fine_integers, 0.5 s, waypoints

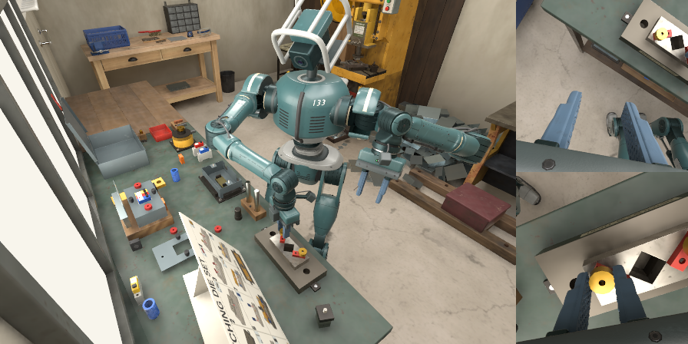R 462 73 73, 0 1 -100, 63 77 1, 24. L 386 294 251, 30 -5 -95, -20 -98 0, 44. Base. Camera 1040 282 788, -71 -36 -61, -44 90 -3
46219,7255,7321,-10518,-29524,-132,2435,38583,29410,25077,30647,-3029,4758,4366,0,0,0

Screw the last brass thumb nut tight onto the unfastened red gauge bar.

46234,7248,7314,-24333,-19674,-5,0,38562,29426,25057,30646,-3028,4759,4366,2,3,1
